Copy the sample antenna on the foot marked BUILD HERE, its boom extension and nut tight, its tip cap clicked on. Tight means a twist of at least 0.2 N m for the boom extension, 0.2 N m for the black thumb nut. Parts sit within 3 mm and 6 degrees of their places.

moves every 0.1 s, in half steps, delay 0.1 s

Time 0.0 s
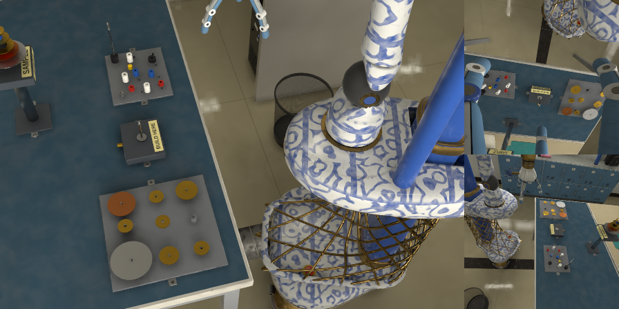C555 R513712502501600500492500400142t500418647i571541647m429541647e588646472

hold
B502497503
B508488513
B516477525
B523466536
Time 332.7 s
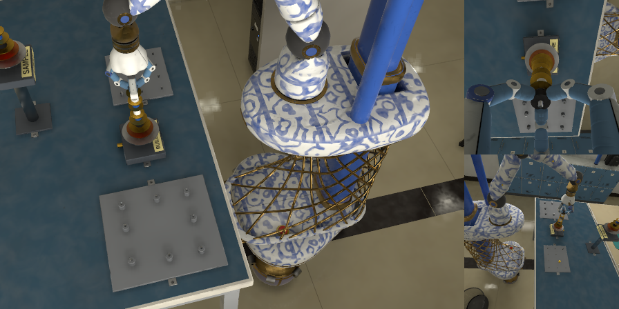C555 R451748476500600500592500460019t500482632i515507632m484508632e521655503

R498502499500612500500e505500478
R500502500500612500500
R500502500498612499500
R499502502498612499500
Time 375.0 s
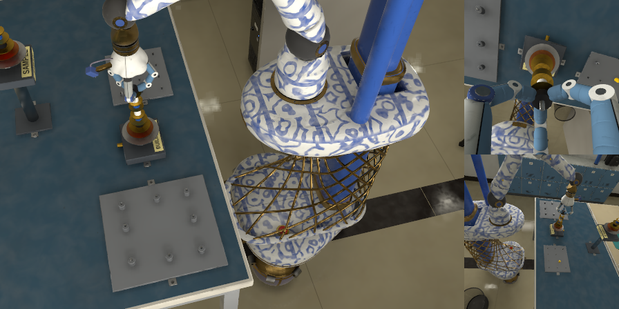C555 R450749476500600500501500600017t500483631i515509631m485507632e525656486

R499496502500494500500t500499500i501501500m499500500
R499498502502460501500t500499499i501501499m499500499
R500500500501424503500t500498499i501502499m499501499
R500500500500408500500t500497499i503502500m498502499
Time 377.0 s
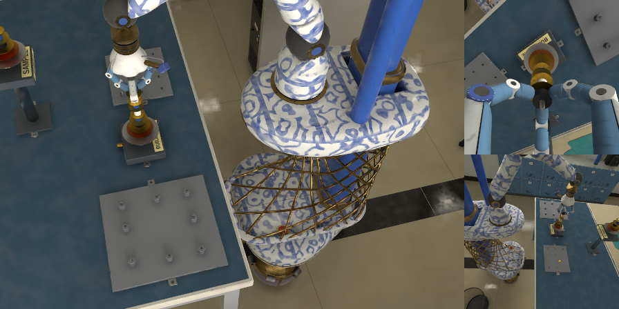C555 R450749477500600500425499433021t500481633i516510634m484509634e523655496

R502498501500514500500t500516489i477486480m522487480
R502496501500526500500t500512492i481489485m517491486
R502496501500532500500m517491487
R501496498500532500500t500514490i478489482m519489484
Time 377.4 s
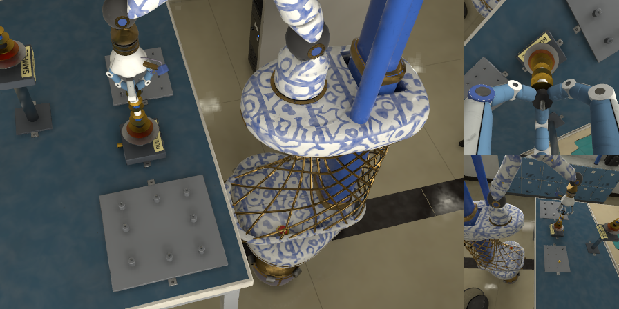C555 R450749477500600500419500441017t500484631i516508632m487508631e523655496

R501496498500532500500t500516488i475489479m520486481
R500496500500532500500t500517488i474489478m521485480
R500496500500532500500
R500496500499532502500t500515490i475492481m519484482
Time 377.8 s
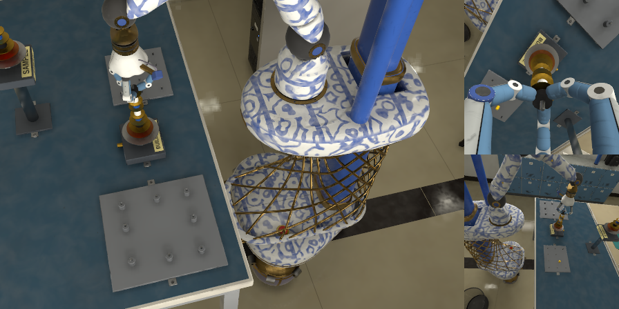C555 R450749477500600500409500459017t500484631i516506632m488510631e523655495

R500496500499532502500t500512492i478496485m514485486
R500496500500532500500t500513491i476496483m516483484
R499496502500532500500t500515489i474496480m518481481
R499496502500532500500t500516488i473496479m518480480
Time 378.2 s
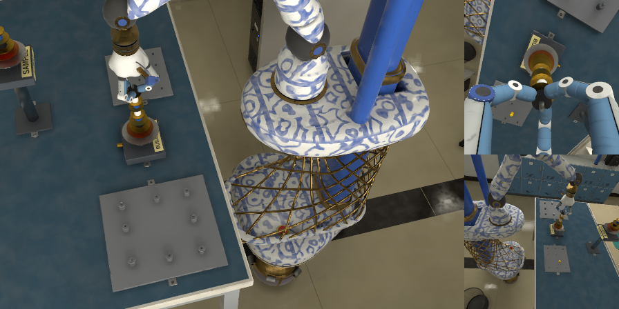C555 R450749476500600500401500485017t500484631i516503631m489512631e523655494

R499496502500524500500i472497479m518479479
R499496502500516500500i472498479m517478479
R499496502500512500500m517477479
R499496502500512500500
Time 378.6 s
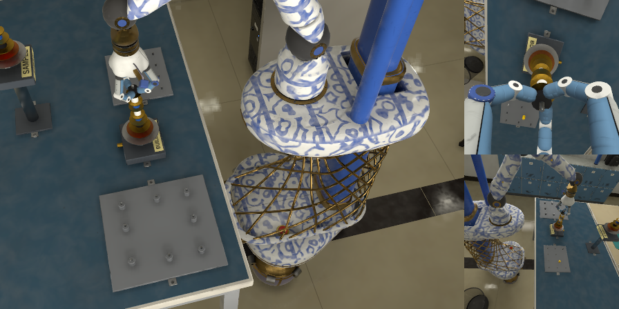C555 R450749476500600500400500502016t500484631i516502631m489513631e523655493

R499496502500512500500i472500480m517476479
R499496502500512500500
R499496502500512500500
R499496502498512499500i471501479m517475478
